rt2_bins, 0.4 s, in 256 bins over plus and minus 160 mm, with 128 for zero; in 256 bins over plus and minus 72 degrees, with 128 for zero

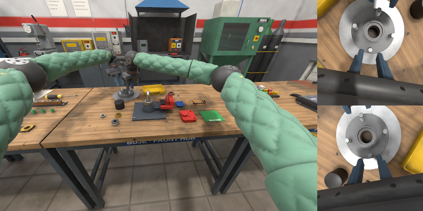R 929 116 84, 21 22 -95, 70 -71 0, 31. L 1014 201 83, -22 -22 -95, -70 71 0, 30. Base. Head -6 31. Camera 156 -7 409, 84 -9 -53, -10 -99 0

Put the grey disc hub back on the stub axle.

0 128 129 125 128 128 128 184 128 128 126 128 128 128 185 128 128 128 128 128
